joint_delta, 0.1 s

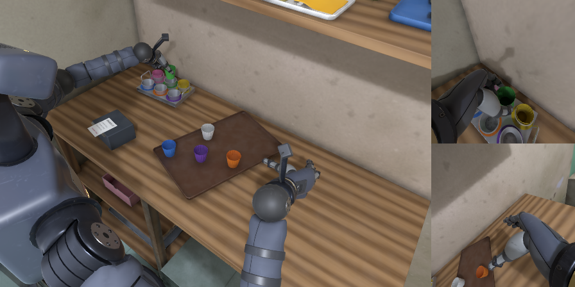R joints 33 60 -16 121 -127 61 -78, 576 -253 267, 45 76 -47, 81 -57 -14, 96, tips 15 -12 123, 21 106 124, 4 106 125, -13 107 122, -28 104 102. L joints 53 56 -44 76 29 -66 103, 690 520 117, 55 -15 -82, -26 -96 1, 31, tips 15 -15 125, 15 -77 126, 6 -44 73, -10 -41 65, -21 -39 58. Torso joints 683. Base. Camera 92 -531 863, 45 53 -71, 78 -62 3

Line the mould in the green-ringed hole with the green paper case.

L506493504468494515492498t500499500i500501500m500500500r500500500l500500500 B500500500
